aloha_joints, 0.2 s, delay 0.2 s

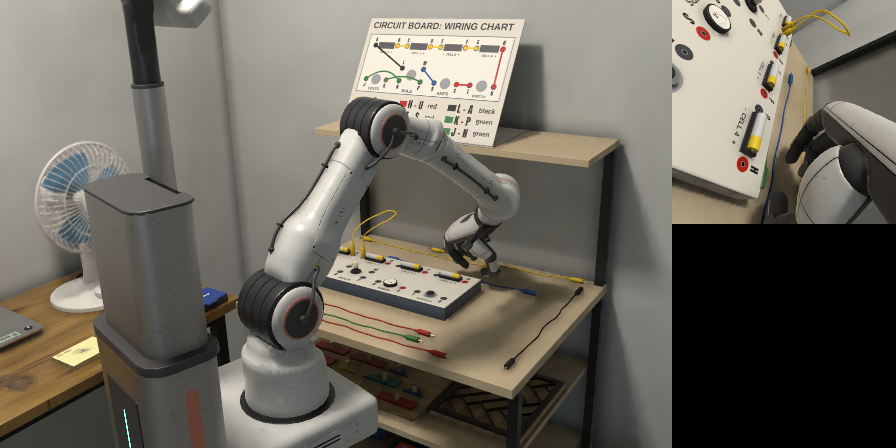R joints -1 34 93 44 52 -150, 727 151 783, 40 1 -91, 1 100 1, 25, tips 24 34 155, 24 99 156, 9 62 105, -14 57 94, -30 55 85. Torso joints 380. Camera -537 -967 1519, 56 75 -34, 79 -61 -5
[-0.026, 0.586, 1.624, 0.771, 0.914, -2.613, 0.19, 0.024, 0.034, 0.155, 0.024, 0.099, 0.156, 0.009, 0.062, 0.105, -0.014, 0.057, 0.094, -0.030, 0.055, 0.085, 0.380]

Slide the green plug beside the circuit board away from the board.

[-0.029, 0.613, 1.644, 0.821, 0.884, -2.659, 0.19, 0.024, 0.034, 0.155, 0.024, 0.100, 0.156, 0.009, 0.062, 0.105, -0.014, 0.057, 0.094, -0.030, 0.056, 0.084, 0.380]
